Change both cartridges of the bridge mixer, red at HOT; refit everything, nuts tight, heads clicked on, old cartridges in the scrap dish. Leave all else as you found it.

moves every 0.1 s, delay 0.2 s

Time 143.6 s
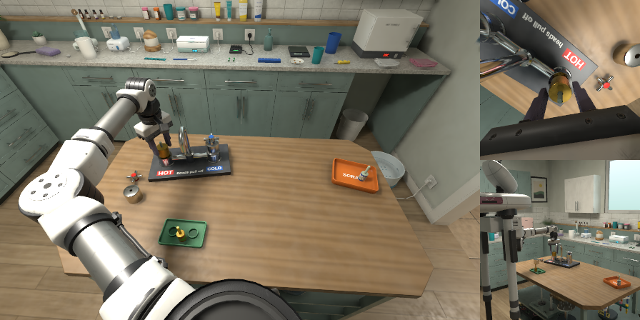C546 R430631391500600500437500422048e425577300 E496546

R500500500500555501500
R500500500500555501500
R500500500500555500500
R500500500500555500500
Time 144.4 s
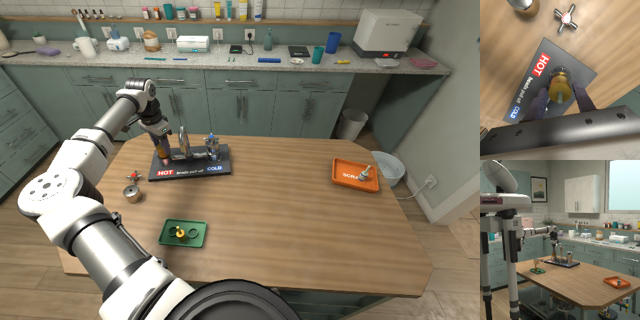C546 R430631391500600500427500568048e425576299 E496546

R500500500499555500500
R500500500500551500500
R500500500500532500500
hold
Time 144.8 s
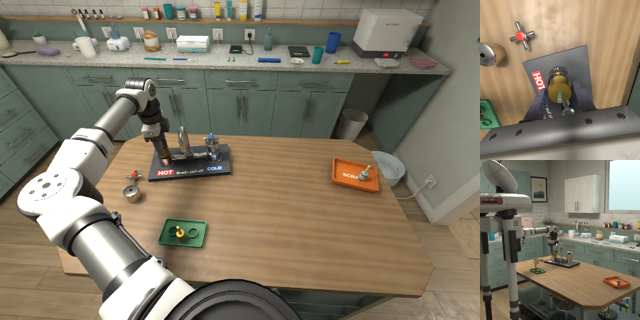C546 R430631391500600500499500600048e425576299 E496546

R500500500500502500500
R500500500500500500483
hold
hold
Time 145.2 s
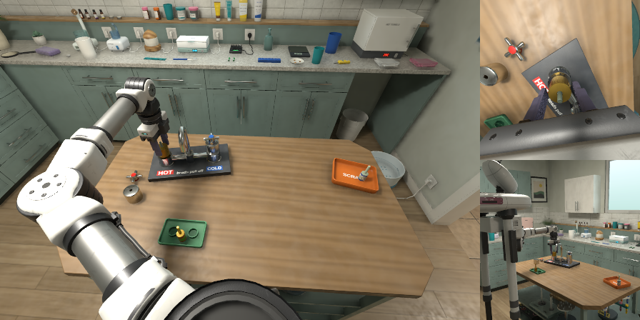C546 R430631391500600500519500598048e425576299 E496546

hold
hold
hold
hold
R500500501500500500490
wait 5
R500500501500477500500
R500500501500454500500
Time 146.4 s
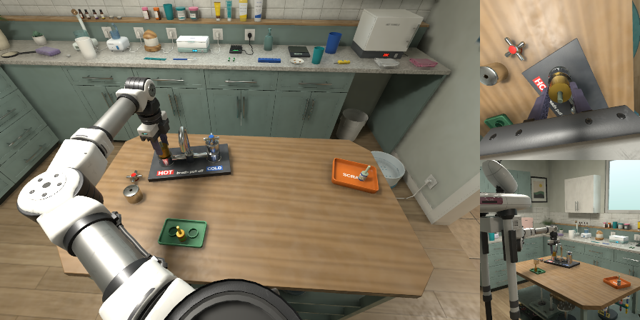C546 R430631391500600500518500598039e425576300 E496546

R500500501500445500500
R500500500500445499500
R500500500500445499500
R500500500500445499500
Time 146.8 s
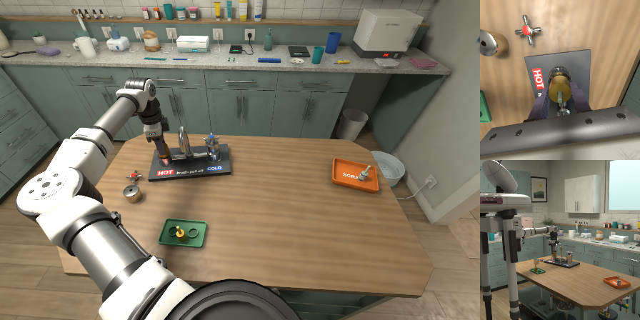C546 R430631391500600500466500594039e425576299 E496546

R500500500500445499500e500504501
R500500500500445499500
R500500500500445499500
R500500500500445499500
